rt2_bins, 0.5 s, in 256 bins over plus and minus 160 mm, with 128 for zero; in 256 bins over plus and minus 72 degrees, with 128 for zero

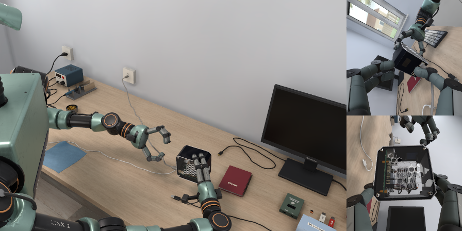R 595 123 178, 3 100 5, -13 -5 99, 98, tips 0 -58 146, 12 57 147, -12 57 147. L 495 207 213, 78 -62 -11, -34 -27 -90, 36, tips 0 27 130, 12 -26 131, -12 -26 131. Camera 318 -655 915, 19 82 -54, 98 -19 5

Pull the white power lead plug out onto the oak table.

0 133 126 126 127 129 125 86 128 128 128 128 128 128 128 128 128 112 108 89 115 114 135 182 128 128 128 128 128 128 128 128 128
